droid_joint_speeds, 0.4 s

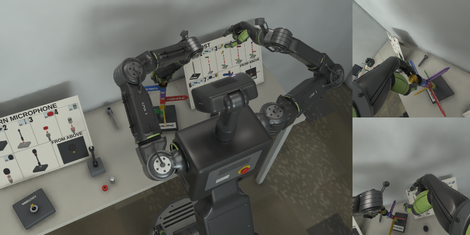R joints 92 79 -40 133 -89 79 -79, 382 -222 498, 33 70 -64, 90 -43 0, 26, tips 15 18 124, 15 76 126, 6 43 74, -10 40 66, -21 39 60. L joints 117 -1 -107 86 100 -108 148, 449 9 300, 0 0 -100, -34 -94 0, 21, tips 16 -28 124, 24 -63 125, 6 -63 125, -10 -40 62, -21 -39 56. Torso joints 459. Base. Camera -491 480 1590, 48 -28 -83, -44 -90 5

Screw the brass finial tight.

[0.00, 0.00, 0.00, 0.00, 0.00, 0.00, 0.00, 0.73, 0.000, 0.000, 0.000, 0.000, 0.000, 0.000, 0.000, 0.000, 0.000, 0.000, 0.000, 0.000, 0.000, 0.000, 0.000, 0.09, 0.55, 0.08, 0.90, -0.79, 0.79, -1.37, 0.94, 0.000, 0.000, 0.000, 0.000, 0.000, 0.000, 0.000, 0.000, 0.000, 0.000, -0.002, -0.006, -0.002, 0.000, -0.004, 0.000, 0.000, 0.000, 0.000]
